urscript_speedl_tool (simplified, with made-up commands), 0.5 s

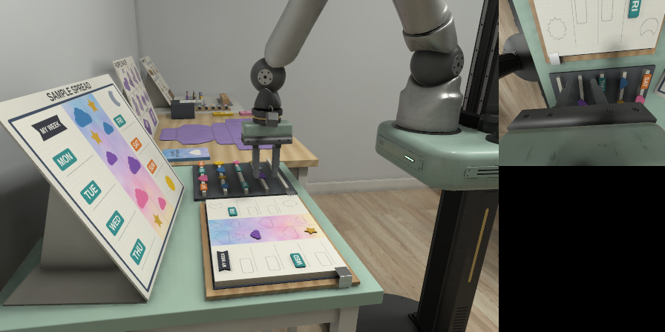R 41 295 803, 0 100 0, -99 0 -16, 33. Base. Camera 356, 0 33 94, 100 -1 0

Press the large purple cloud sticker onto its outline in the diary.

speedl(in_tool([-0.142, -0.006, 0.026, 0.00, 0.00, 0.00]), a=5)
rq_move(179)
set_base([0.000, 0.000, 0.000])
